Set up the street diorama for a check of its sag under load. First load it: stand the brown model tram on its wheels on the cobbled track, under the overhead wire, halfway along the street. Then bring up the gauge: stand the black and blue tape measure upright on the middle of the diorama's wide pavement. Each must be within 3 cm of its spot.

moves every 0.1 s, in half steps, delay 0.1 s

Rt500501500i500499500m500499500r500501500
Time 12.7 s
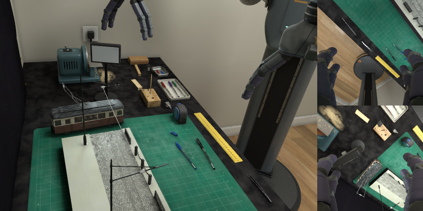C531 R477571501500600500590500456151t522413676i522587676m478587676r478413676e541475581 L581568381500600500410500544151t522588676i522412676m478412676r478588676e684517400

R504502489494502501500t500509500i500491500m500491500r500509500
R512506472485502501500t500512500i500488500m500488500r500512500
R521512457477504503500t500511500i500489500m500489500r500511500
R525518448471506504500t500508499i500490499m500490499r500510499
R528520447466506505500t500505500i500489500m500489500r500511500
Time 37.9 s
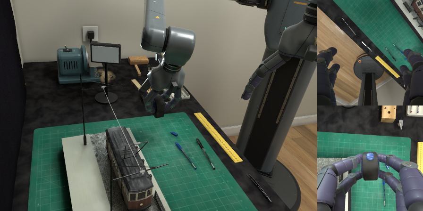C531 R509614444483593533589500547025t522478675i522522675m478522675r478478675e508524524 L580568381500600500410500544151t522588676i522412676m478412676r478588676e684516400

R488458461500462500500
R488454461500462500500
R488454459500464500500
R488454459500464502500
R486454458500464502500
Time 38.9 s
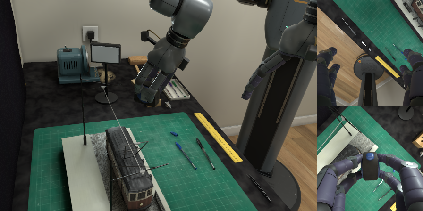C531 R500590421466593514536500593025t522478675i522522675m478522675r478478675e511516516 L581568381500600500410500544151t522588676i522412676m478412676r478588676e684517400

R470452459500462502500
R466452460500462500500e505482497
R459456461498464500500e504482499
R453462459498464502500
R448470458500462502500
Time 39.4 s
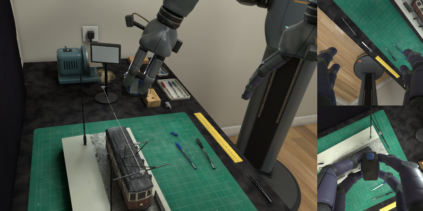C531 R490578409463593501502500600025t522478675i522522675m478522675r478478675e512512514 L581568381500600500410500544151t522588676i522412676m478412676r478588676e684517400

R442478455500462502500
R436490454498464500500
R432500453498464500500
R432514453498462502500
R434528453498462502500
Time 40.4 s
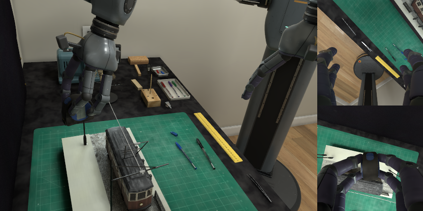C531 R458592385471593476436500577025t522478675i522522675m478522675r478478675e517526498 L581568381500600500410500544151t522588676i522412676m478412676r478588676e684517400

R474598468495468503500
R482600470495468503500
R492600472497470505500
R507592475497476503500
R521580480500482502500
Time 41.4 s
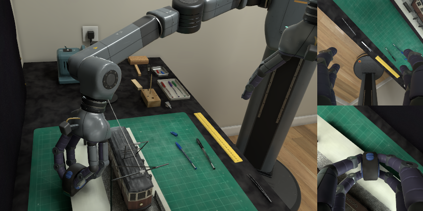C531 R460632373482592466412500547025t522478675i522522675m478522675r478478675e529548482 L581568381500600500410500544151t522588676i522412676m478412676r478588676e684517400

R506500499
hold
hold
Rt500516494i500474490m500475490r500524491
R500502500t500501500i500499500m500499500r500501500
Rt500499500i500501500m500501500r500499500
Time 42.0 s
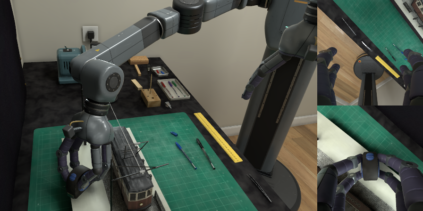C531 R462632373482593467412500547026t522477675i522523676m478523675r478477675e529548482 L581568381500600500410500544151t522588676i522412676m478412676r478588676e684517400

Rt500498500i500503500m500502500r500498500
Rt500497500i500503500m500503500r500497500
Rt500492500i500508500m500508500r500492500
Rt500489500i500511500m500512500r500489500
Rt500492500i500508500m500509500r500491500
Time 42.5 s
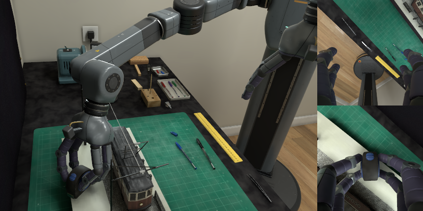C531 R462633373482593467412500547039t522471676i522529676m478529676r478472675e530548481 L581568381500600500410500544151t522588676i522412676m478412676r478588676e684517400

Rm500504500
hold
R498492500
R497480497498500498500
R495472495497500497500
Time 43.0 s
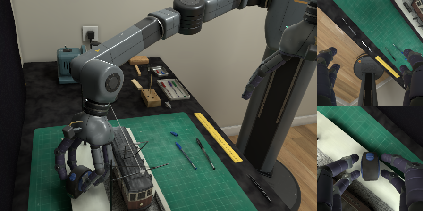C531 R461631373482593467412500547051t522465676i522535676m478535676r478464676e530548481 L581568381500600500410500544151t522588676i522412676m478412676r478588676e684517400

R495470493496498499500
R495470493496498499500
R495470493497500497500
R495468493497500497500t500499500
R495466493496500499500
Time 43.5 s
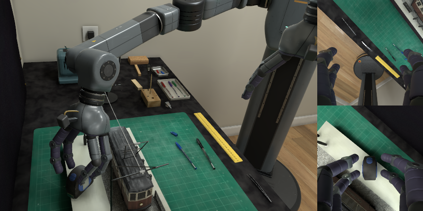C531 R460623371485592463412504547051t522465676i522535676m478535676r478464676e529545481 L581568381500600500410500544151t522588676i522412676m478412676r478588676e684517400

R493458494494500499500
R491444492493500496500
R488428487493500496500
R488414487490498498500
R490402488490498500500
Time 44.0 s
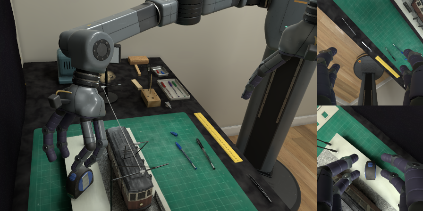C531 R457608368486590458412508546052t522464676i522535676m478535676r478464676e527539483 L580568381500600500410500544151t522588676i522412676m478412676r478588676e684517400

R491398494494500501500
R500400500500502502500
R508412512509502508500
R514430521516502510500
R517448526518502510500
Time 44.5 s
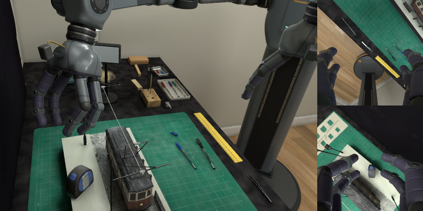C531 R457582368483589458411505546052t522464676i522535676m478535676r478464676e523526487 L581568381500600500410500544151t522588676i522412676m478412676r478588676e684517400

R514468521513500507500
R506488511507500504500
hold
R500500498
R502500498
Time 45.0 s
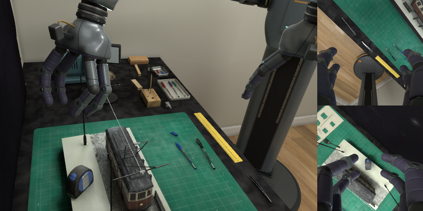C531 R459577372478591466412497547052t522464676i522535676m478535676r478464676e522523488 L581568381500600500410500544151t522588676i522412676m478412676r478588676e684517400

hold
hold
hold
hold
hold
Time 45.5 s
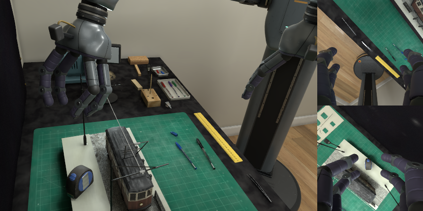C531 R459577372479591466412497547052t522464676i522535676m478535676r478464676e523523488 L581568381500600500410500544151t522588676i522412676m478412676r478588676e684517400

hold
hold
hold
hold
hold
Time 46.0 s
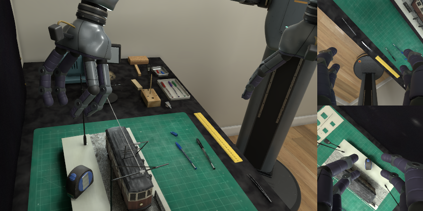C531 R459577372479591466412497547052t522464676i522535676m478535676r478464676e523523488 L581568381500600500410500544151t522588676i522412676m478412676r478588676e684517400

done
